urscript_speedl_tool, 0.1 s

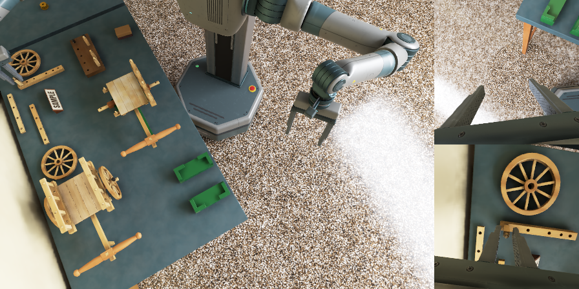R -864 1077 645, 0 100 0, 88 0 48, 26. L 292 916 330, -2 95 -30, -90 11 41, 100. Base. Camera 1136, 0 95 31, 100 0 0

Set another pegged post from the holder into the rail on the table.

speedl(in_tool([-0.008, 0.059, -0.112, 0.00, 0.00, 0.00]), a=5) # right
rq_move(204) # right
speedl(in_tool([0.000, 0.000, 0.000, 0.00, 0.00, 0.00]), a=5) # left
rq_move(56) # left
set_base([0.000, 0.000, 0.00])
